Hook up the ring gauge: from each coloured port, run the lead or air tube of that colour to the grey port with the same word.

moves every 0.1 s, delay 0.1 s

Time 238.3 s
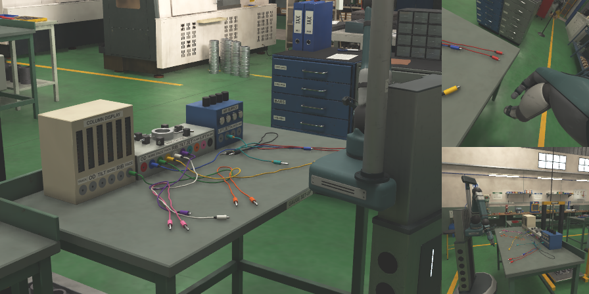C517 R622672829467594506564517575010t515529624i515565625m506544574e615542756

B552496441
B542497453
B531498465
R501499498 B521498477
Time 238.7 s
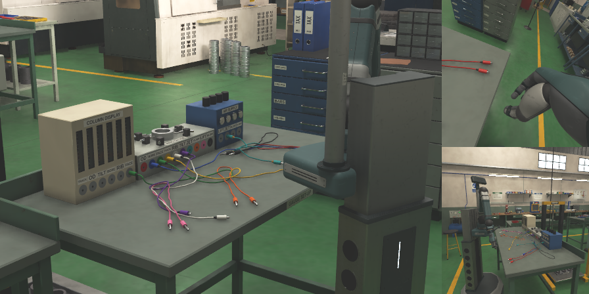C517 R628672843469594512576517563010t515529624i515565625m506544574e608542774

hold
R499500500
hold
hold
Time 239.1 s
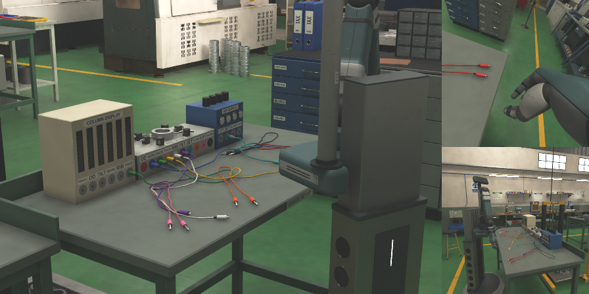C517 R629672845469594513577517561010t515529624i515565625m506544574e606542778

hold
hold
hold
R486500507500495499500 B500500500
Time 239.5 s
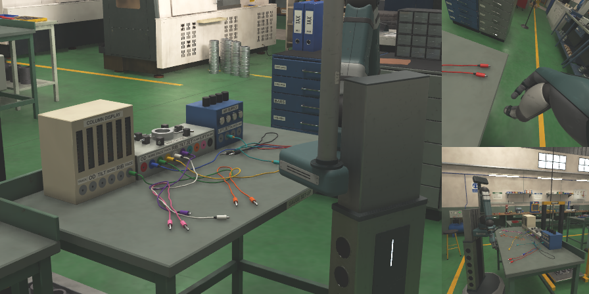C517 R629672845469594513577517561010t515529624i515565625m506544574e606542778

R471500514500489499500
R459500518501485498500
R451500518501483498500
R446500517501482498500
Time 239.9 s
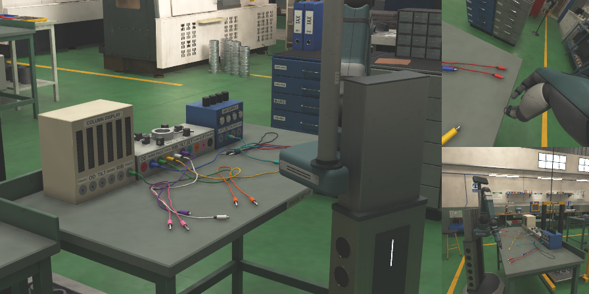C517 R616673850469595508566515574010t515529624i515565625m506544574e603543780

R444500515501482498500
R443500511501482498500
R442500508502482499500
R442500505502482499500
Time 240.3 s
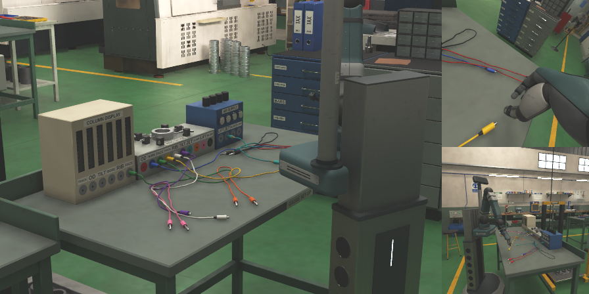C517 R593673856471596501544512589010t515529624i515565625m506544574e597543783

R441500502502482499500
R441499498502482499500
R442500494501483499500
R442500491501483499500
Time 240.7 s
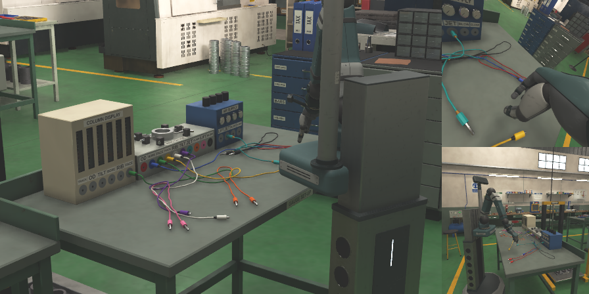C517 R570673856474597496519509598010t515529624i515565625m506544574e589544785

R442500489502483499500
R443500486502483499500
R444500482502483499500
R446500479502483500500
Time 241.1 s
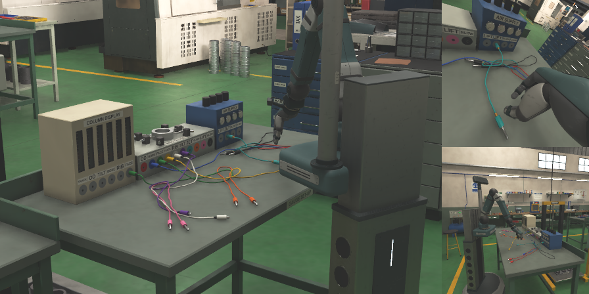C517 R547673851478597492494507600010t515529624i515565625m506544574e582545785

R446500477502483500500
R448500474502483500500
R449500471502483500500
R451500468502484500500
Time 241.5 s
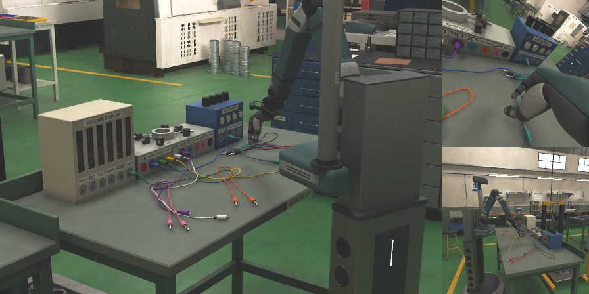C517 R526673841482598490470504595010t515529624i515565625m506544574e574546783

R452500466502484500500
R454500463502484500500
R456500461502484500500
R459500459502484500500
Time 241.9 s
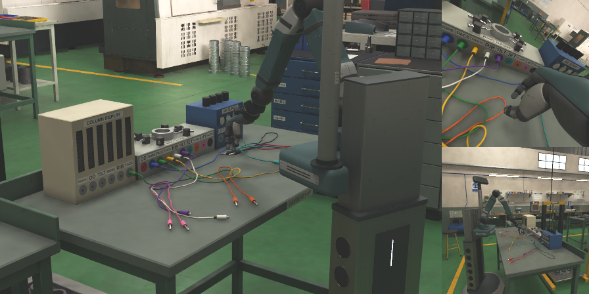C517 R507673827485598489447502585010t515529624i515565625m506544574e567546779

R461500457502484500500
R463500455502484501500
R465500453502484501500
R468500451502484500500
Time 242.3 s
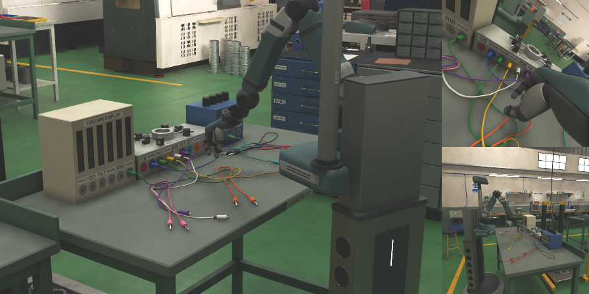C517 R492673810488599489429499570010t515529624i515565625m506544574e561547774

R470500450501485500500
R473500449501485501500
R475500448502485501500
R478500447502485501500
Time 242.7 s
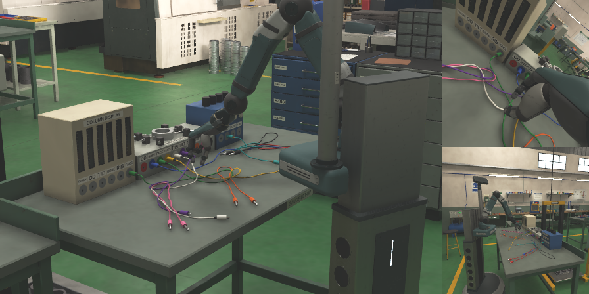C517 R480673790490599489415497552010t515529624i515565625m506544574e556548767

R480500445502485501500
R483499444502485501500
R486499444502485501500
R489500443501485501500
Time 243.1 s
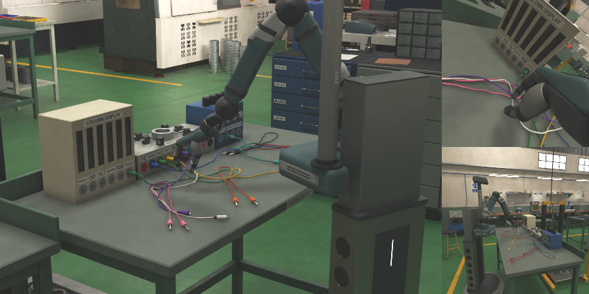C517 R472673768492599491405495531010t515529624i515565625m506544574e552549760

R491500443501485501500
R494500442501485502500
R497500442501485502500
R500500442501485501500
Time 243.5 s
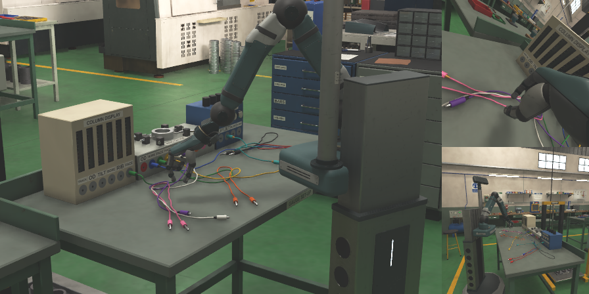C517 R469673744492599492401493509010t515529624i515565625m506544574e550549752

R502500443501485501500
R505500443501486502500
R508501444501486502500
R510507447501487501500
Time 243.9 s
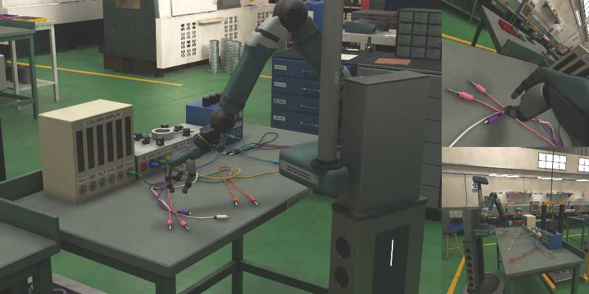C517 R470674721492599492401491488010t515529624i515565625m506544574e549550743

R510514454501488501500
R507522469500492501500
R504526484
R502517493499499500500
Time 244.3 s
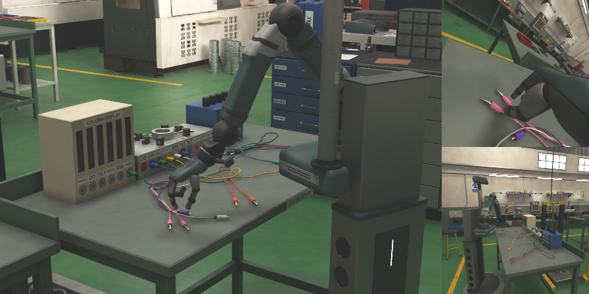C517 R473681705492599493404490473010t515529624i515565625m506544574e546554735

hold
R501500499
hold
R500502500
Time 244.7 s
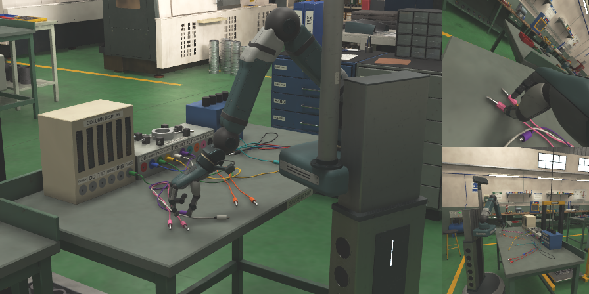C517 R473684704491599492404490473010t515529624i515565625m506544574e543557733

R501509500
R502516500
R501518500
R500516500
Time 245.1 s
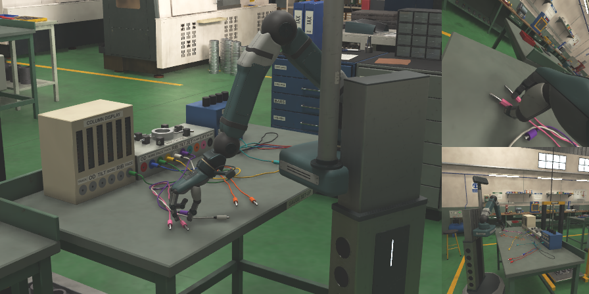C517 R474688704492599492404490473010t515529624i515565625m506544574e541559732

R500509501
R501506501
Rt500498501
hold
Rt500503501i500497501
hold
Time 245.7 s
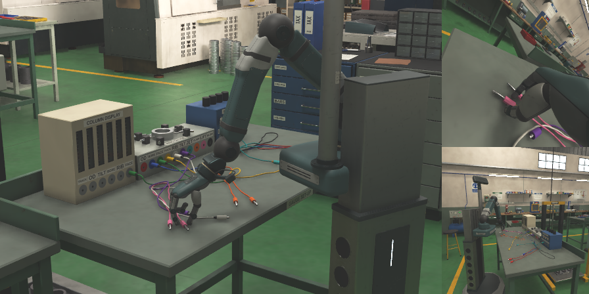C517 R474690704492599492404490473009t515530624i515565625m506544574e538561731

Rt500504500i500495500
Rt501505500i501493500
Ri501493500
Rt500505500i501494500
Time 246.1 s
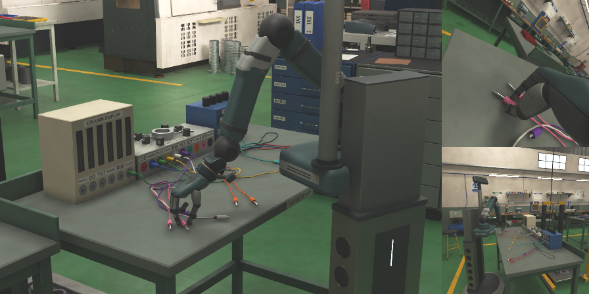C517 R474690704492599492404490473004t515532624i516560626m506544574e538561731

Rt500502499i500495498
Rt501507497i502491496m500500498
Rt501512496i502486494m500500497
Rt501513496m500500497
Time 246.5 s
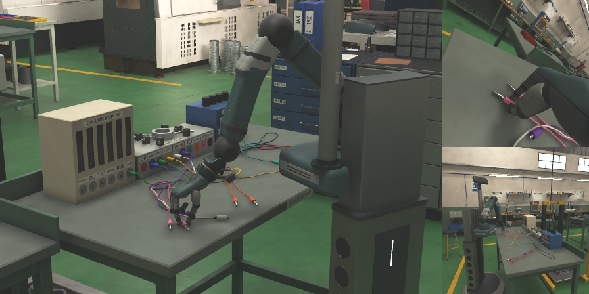C517 R474690704492599492404490473002t515534624i516557626m506544574e538561731

Rm500500497
Rm500500497
Rm500500497
Rm500500497
hold
Rt501509498i502491497m500500498
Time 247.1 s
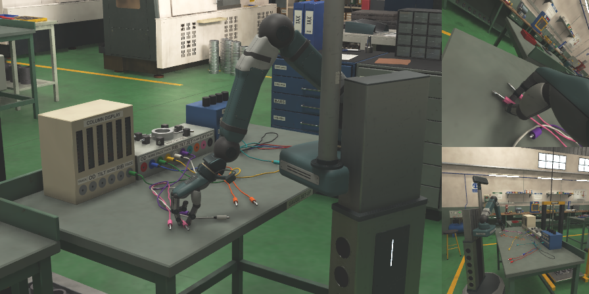C517 R474690704492599492404490473001t515534624i516557625m506544568e538561731

Rt500503499i500497499m500500501
Rt500499500i500501500
Rt500497500i499503500
Rt500497500
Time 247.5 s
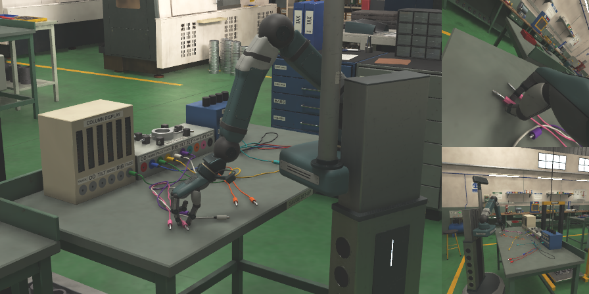C517 R474690704492599492404490473003t515534624i516559626m506544568e538561731

hold
Rt500497501
Rt500496501
hold
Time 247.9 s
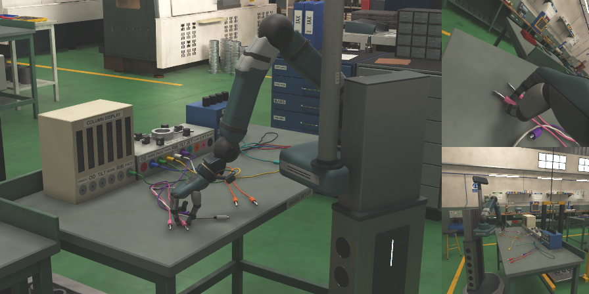C517 R474691704492599492404490473004t515533623i516560626m506544568e538561731

hold
Rt500501501i501495500m500499506
hold
Ri501494500
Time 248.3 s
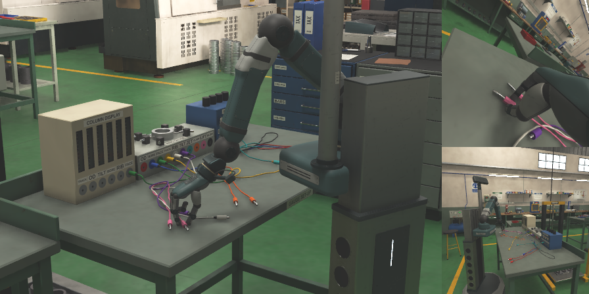C517 R474691704492599492404490473003t515533623i516559626m506543572e538561731

Rt500501500i500495498m500500501
Rt500506498i501491496m500500497
Rt501510497i502487495
Ri502488495m500500497
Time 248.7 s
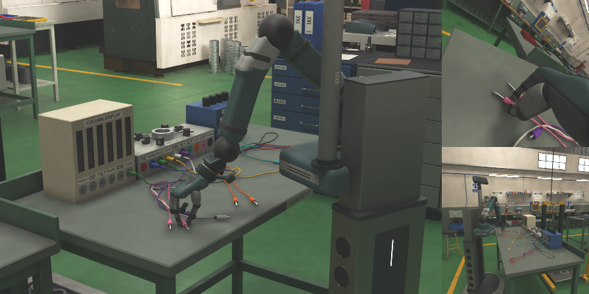C517 R474691704492599492404490473002t515533623i516556625m506543573e538561731

Rt501511497m500500497
Rm500500497
Rm500500497
hold
R499497501m500500497
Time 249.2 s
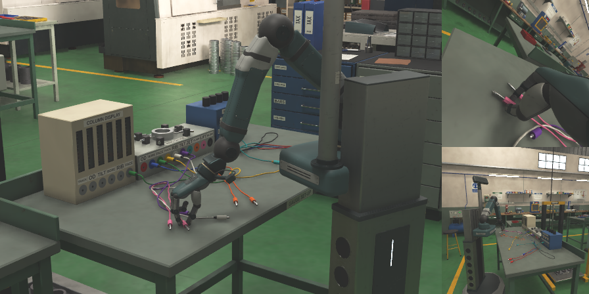C517 R474691704492599492404490473001t515533623i516556625m507544569e538561731

R499482501
R500467504
R502459510500502500500i502489496m500500497
R503465523500504500500
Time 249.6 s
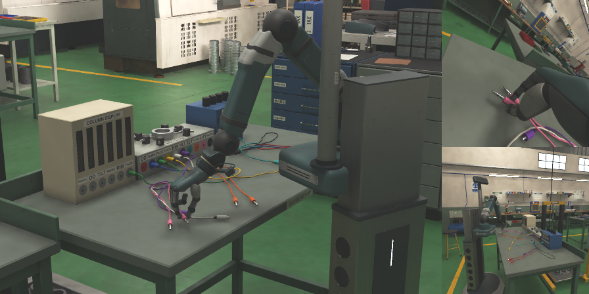C517 R474683705491599492404490473002t515533624i516556625m507544566e543556733

R505479539500508500500
R508490550500510500500t502512496m500501499
R510495553500511500500
R513497554500512500500
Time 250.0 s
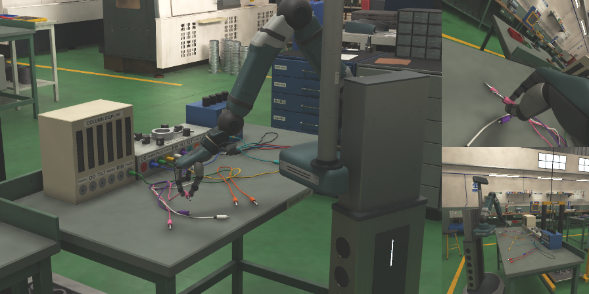C517 R476673719490599493402489483002t515533623i516556625m507544563e553548742

R516497554500512500500
R519497553501512500500
R522497553501513500500
R523501548500512499500
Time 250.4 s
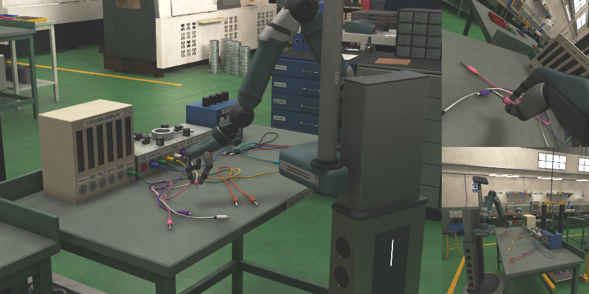C517 R483671741489599495401489501002t516534623i516556625m507545563e559545749

R522508542500511499500
R516516530501508500500
R509523517501504500500
R503526507
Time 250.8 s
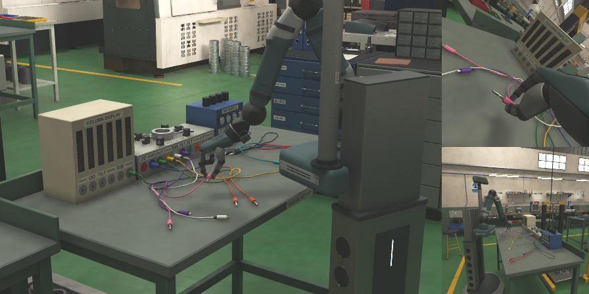C517 R492674757489599496402489517002t516534623i516556625m507545563e560544755

R501526503
R501525501
R500524501
R500518501
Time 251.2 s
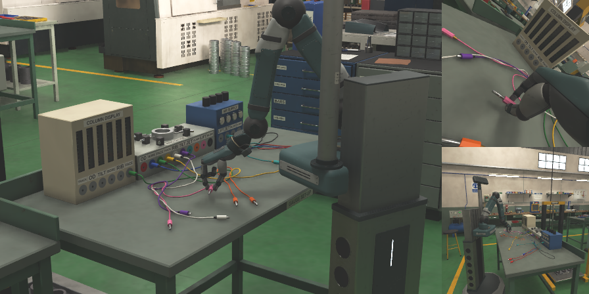C517 R493686759489599497402490518002t516534623i516556625m507545563e548551757

R500508500
hold
hold
hold
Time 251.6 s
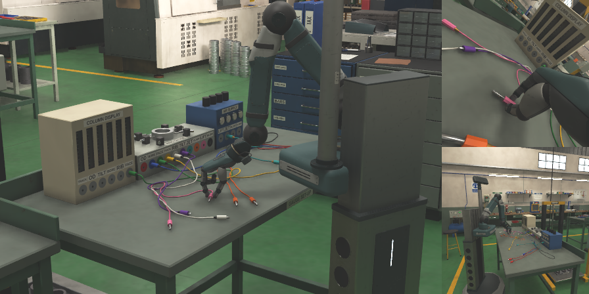C517 R492690759489599497402490518002t516534623i516556625m507545563e543554757

Rt501506498i501495498
Rt499500500i500499500
Rt500498500i500502500
R500499500t500496500i499504500
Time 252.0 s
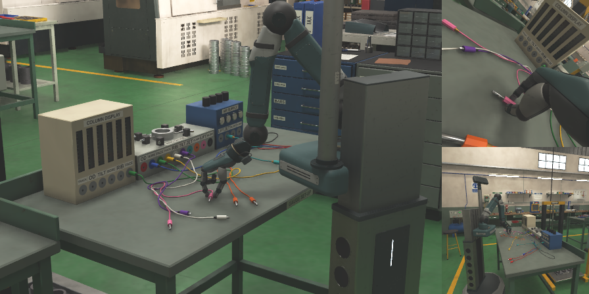C517 R492690759489599497402489518004t515533624i516557625m507545563e543554757

Rt500492500i499510500m500500502
R501497500t500492501i499510500m500499505
R501488500t500496501m500499504
R500479500m500499507
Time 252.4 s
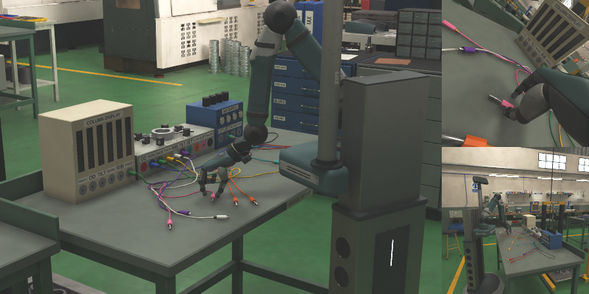C517 R493689759489599497402490518015t515525624i515567625m507544566e544554757

R500475500
R500477500m499500505
R500487500
R500496500m500500502
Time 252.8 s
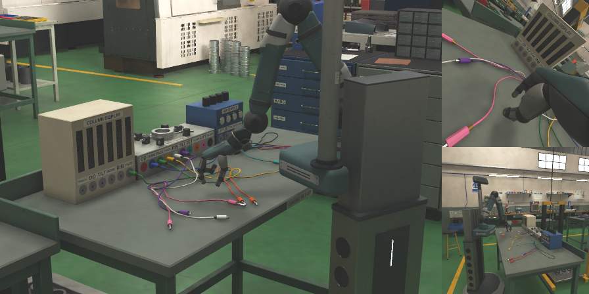C517 R492679759489599497402489518016t515525624i515569625m506543572e554547756

hold
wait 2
Rt500496501i500505501
Rt500485502i499517502
Rt500473501i500527501
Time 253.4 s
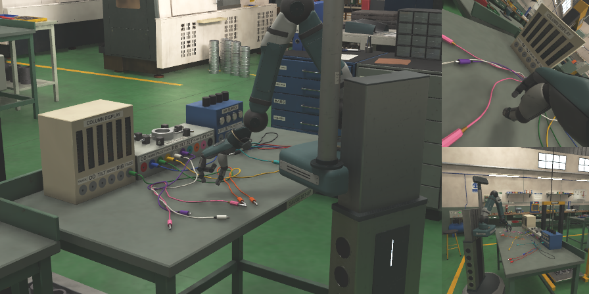C517 R492679759489599497402489518017t515524625i515570626m507543574e555547756

Rt500469498i500528498
Rt500477496i501520496
hold
hold
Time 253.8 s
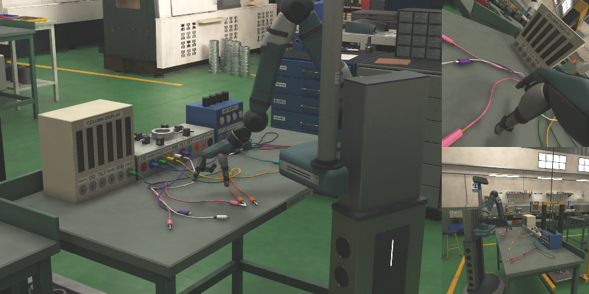C517 R492679759489599497402490518064t515493625i515601625m507543574e555547756

hold
Rt500499500
hold
R500499498497502497500t500515501i499488500
R499498492492507492500t500517500
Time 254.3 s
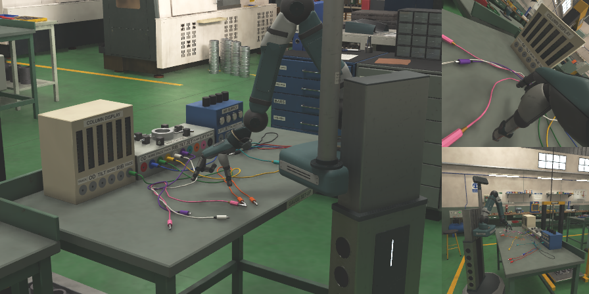C517 R492679759489599497402490518070t515488623i515602625m507543574e555547756

R498498487487512486500t500515497i500489498
R498497484485516482500t500510492i500490487
R498496482485519479500t501512484i501488483
R499497480487520478500i501490485
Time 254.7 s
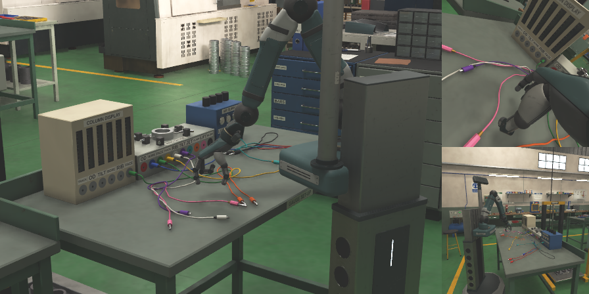C517 R493678754505598480406512533043t515507621i515586622m507543574e558545754

R500498480489521478500t501511490i502491493
R501498480492522477500t500508498i500497500
R502497479494523477500t499502499i500498499
R503497479497523477500t500503499i500495500
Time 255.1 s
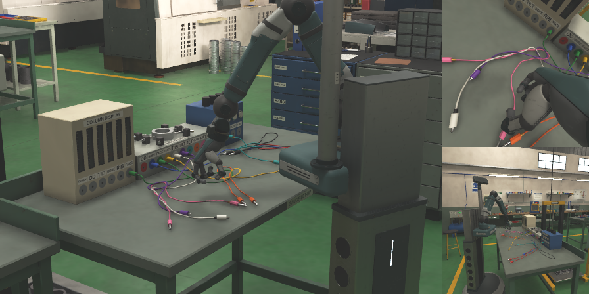C517 R493677744527587459431547555024t517520607i516574608m507543574e554547752

R504498479500522477500i501495499
R504497479503522476500
R505497479506522477500t500502500
R505497479509521477500t500500499i500498500
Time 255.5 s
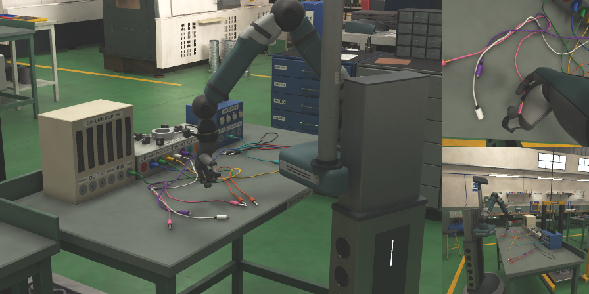C517 R495675735539576447472564572019t517523606i517569607m507543574e546552748

R506497479512520477500t500503499i500496499m500500498
R507497480515519478500t501500500i500499500m500501500
R507497480518517480500t500503500i500497499m500500499
R507496480520516481500t500500501i499502501m500500502
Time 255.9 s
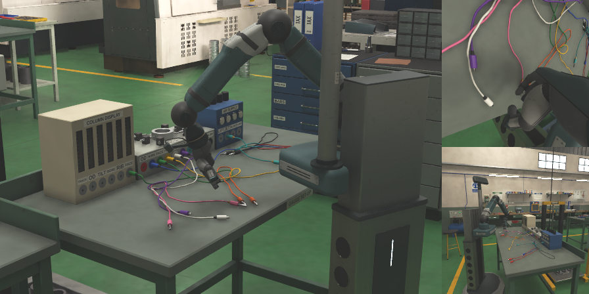C517 R498674725547571448516551584015t517525606i517567607m507543573e537560741

R507500480522514482500i500502501
R508507480524512483500
R506515485520508487500
R504523492512504492500
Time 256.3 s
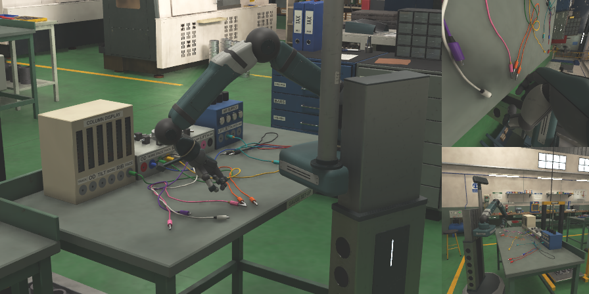C517 R501674716556573461544514589016t517525606i517568608m507543575e528572731

R502522498505502496500
hold
R500503501
hold
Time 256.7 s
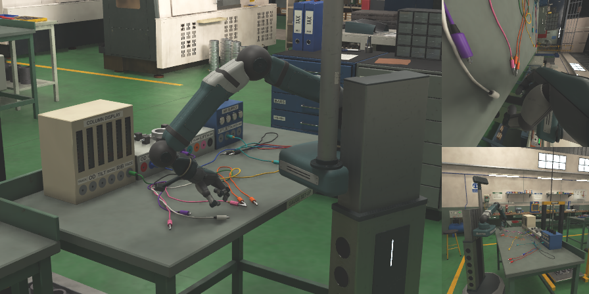C517 R502681714560573467548500588016t517525606i517569608m507543575e523582726

hold
R501510501
R501520501500500501500
R500523501
